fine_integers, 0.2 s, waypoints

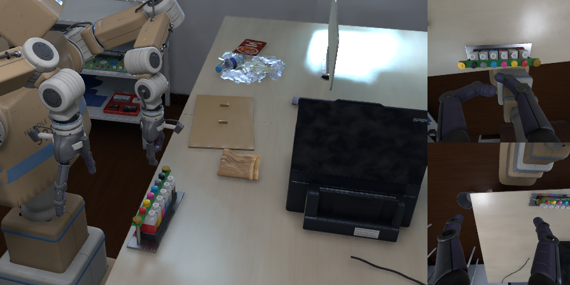R 280 -249 385, 0 0 -100, 0 100 0, 126, tips 0 -74 146, 0 74 147. L 320 112 220, 0 0 -100, 1 -100 0, 0, tips 0 0 147, 0 -12 109. Base. Camera 777 -1050 1094, -20 81 -55, 97 25 2
27984,-24947,38536,12,-31392,-27,12610,0,-7442,14610,0,7368,14672,31954,11167,22048,31377,144,13,0,0,26,14657,0,-1158,10868,0,0,0

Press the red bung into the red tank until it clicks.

27989,-24940,38532,11,-31387,-17,12610,0,-7436,14613,0,7360,14675,31954,11149,22038,31375,142,12,2843,0,3493,15262,0,-3259,13745,3,-2,0
